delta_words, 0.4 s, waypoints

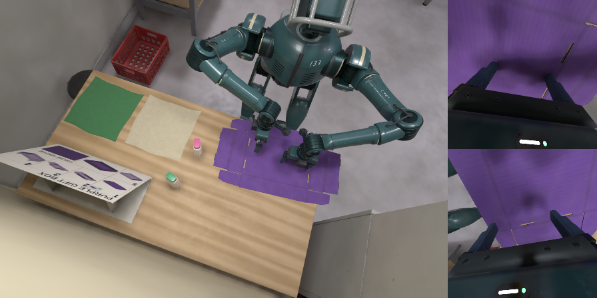R 203 1010 427, -1 100 -5, -22 -5 -97, 110. L 358 1048 329, -1 100 -2, 98 0 -22, 101. Base. Camera 1883, 5 94 35, 100 -5 0

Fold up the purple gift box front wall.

R right 1 away 4 tipnear 1 L right 3 down 11 away 4 tipaway 1 open 1 B500500500
